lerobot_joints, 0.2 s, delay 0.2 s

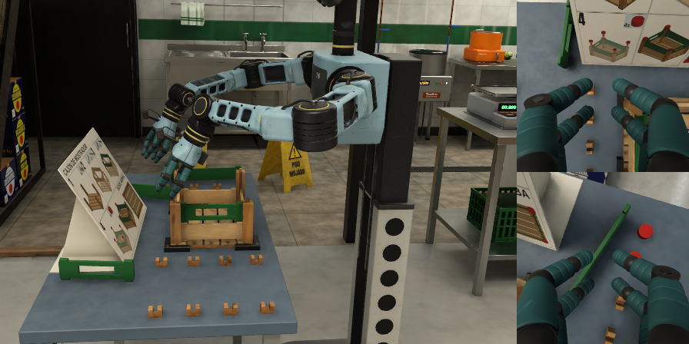R joints 76 52 -87 90 -111 54 -65, 615 -232 144, 47 16 -87, 31 -95 0, 20, tips 19 -18 131, 19 18 131, -19 18 131, -19 -18 131. L joints 79 63 -85 115 -120 71 -33, 537 247 198, 48 1 -87, 1 -100 0, 21, tips 19 18 131, 19 -19 131, -19 -19 131, -19 18 131. Torso joints 761. Base. Camera 460 1591 665, -11 -95 -30, -99 10 2
{"right_j1.pos": 75.8, "right_j2.pos": 51.6, "right_j3.pos": -86.9, "right_j4.pos": 89.9, "right_j5.pos": -111.1, "right_j6.pos": 54.5, "right_j7.pos": -64.8, "right_grip.pos": 18, "right_thumb_x.pos": 18.6, "right_thumb_y.pos": -18.2, "right_thumb_z.pos": 130.7, "right_index_x.pos": 18.6, "right_index_y.pos": 18.2, "right_index_z.pos": 131.1, "right_middle_x.pos": -18.6, "right_middle_y.pos": 18.3, "right_middle_z.pos": 131.1, "right_ring_x.pos": -18.6, "right_ring_y.pos": -18.4, "right_ring_z.pos": 131.2, "left_j1.pos": 79.3, "left_j2.pos": 63.0, "left_j3.pos": -84.6, "left_j4.pos": 115.2, "left_j5.pos": -120.3, "left_j6.pos": 71.4, "left_j7.pos": -33.0, "left_grip.pos": 18, "left_thumb_x.pos": 18.7, "left_thumb_y.pos": 17.9, "left_thumb_z.pos": 130.6, "left_index_x.pos": 18.6, "left_index_y.pos": -18.8, "left_index_z.pos": 130.8, "left_middle_x.pos": -18.6, "left_middle_y.pos": -18.6, "left_middle_z.pos": 130.8, "left_ring_x.pos": -18.6, "left_ring_y.pos": 18.2, "left_ring_z.pos": 131.0, "t1.pos": 761.1, "forward.pos": 0.0, "left.pos": 0.0, "turn_left.pos": 0.0}

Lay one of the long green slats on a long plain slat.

{"right_j1.pos": 74.4, "right_j2.pos": 39.4, "right_j3.pos": -88.2, "right_j4.pos": 78.5, "right_j5.pos": -123.6, "right_j6.pos": 59.0, "right_j7.pos": -39.6, "right_grip.pos": 18, "right_thumb_x.pos": 18.6, "right_thumb_y.pos": -17.7, "right_thumb_z.pos": 130.9, "right_index_x.pos": 18.6, "right_index_y.pos": 18.4, "right_index_z.pos": 131.2, "right_middle_x.pos": -18.6, "right_middle_y.pos": 17.7, "right_middle_z.pos": 131.4, "right_ring_x.pos": -18.6, "right_ring_y.pos": -17.9, "right_ring_z.pos": 131.4, "left_j1.pos": 79.3, "left_j2.pos": 63.0, "left_j3.pos": -84.6, "left_j4.pos": 114.7, "left_j5.pos": -121.3, "left_j6.pos": 70.5, "left_j7.pos": -33.1, "left_grip.pos": 19, "left_thumb_x.pos": 18.7, "left_thumb_y.pos": 18.0, "left_thumb_z.pos": 130.6, "left_index_x.pos": 18.6, "left_index_y.pos": -18.9, "left_index_z.pos": 130.7, "left_middle_x.pos": -18.6, "left_middle_y.pos": -17.9, "left_middle_z.pos": 131.4, "left_ring_x.pos": -18.6, "left_ring_y.pos": 17.7, "left_ring_z.pos": 131.2, "t1.pos": 761.1, "forward.pos": 0.0, "left.pos": 0.0, "turn_left.pos": 0.0}
